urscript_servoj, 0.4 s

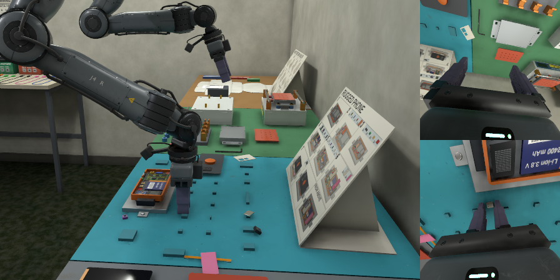R joints -29 20 -14 97 -22 -62 39, 193 -242 13, 0 1 -100, -4 100 1, 21. L joints -41 -3 3 139 -8 -79 3, 276 248 257, 34 0 -94, 0 100 0, 94. Torso joints 743. Base. Camera 313 -1079 458, -6 95 -31, 100 7 1
servoj([-0.5108, 0.3486, -0.2414, 1.6952, -0.3836, -1.0751, 0.6864]) # right
rq_move(198) # right
servoj([-0.7074, -0.0512, 0.0584, 2.4342, -0.1342, -1.3730, 0.0554]) # left
rq_move(0) # left
set_torso([0.743])
set_base([0.000, 0.000, 0.0000])

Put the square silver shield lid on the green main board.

servoj([-0.5105, 0.3490, -0.2430, 1.6945, -0.3818, -1.0739, 0.6860]) # right
rq_move(209) # right
servoj([-0.7069, -0.0578, 0.0613, 2.4341, -0.1358, -1.3735, 0.0502]) # left
